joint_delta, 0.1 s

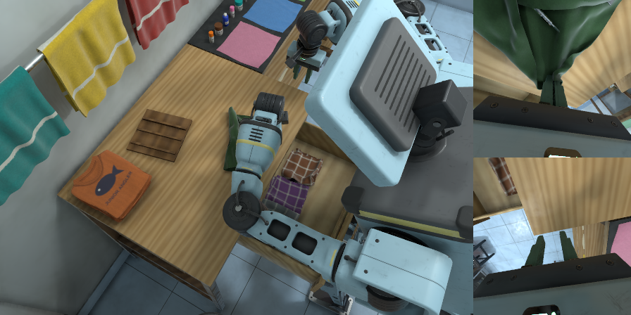R joints 113 60 -76 112 89 -98 -39, 475 -309 895, -1 0 -100, 100 0 -1, 30. L joints 103 2 -78 84 75 -80 108, 478 -129 828, -1 -33 -94, 48 -83 29, 2. Torso joints 349. Base. Camera 262 494 1811, 24 -41 -88, -87 -48 -2

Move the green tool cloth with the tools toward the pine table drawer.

L497512492545493494491502 B500500500
